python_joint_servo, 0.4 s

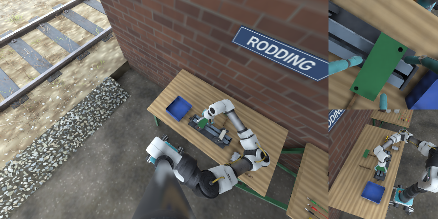R joints 71 38 -77 105 -104 95 154, 453 -84 141, 0 0 -100, 0 100 0, 93, tips 0 -53 199, 46 27 199, -46 27 199. Torso joints 469. Base. Camera 23 27 1119, 28 22 -93, 61 -79 0
arm.servo_j([1.243, 0.667, -1.341, 1.830, -1.818, 1.658, 2.692])
arm.gripper.move(0.093)
arm.move_thumb(0.000, -0.053, 0.199)
arm.move_index(0.046, 0.027, 0.199)
arm.move_middle(-0.046, 0.027, 0.199)
torso.move(0.469)
base.move(0.000, 0.000, 0.000)

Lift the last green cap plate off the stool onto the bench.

arm.servo_j([1.238, 0.667, -1.343, 1.830, -1.825, 1.652, 2.692])
arm.gripper.move(0.090)
arm.move_thumb(0.000, -0.046, 0.199)
arm.move_index(0.040, 0.024, 0.199)
arm.move_middle(-0.040, 0.023, 0.199)
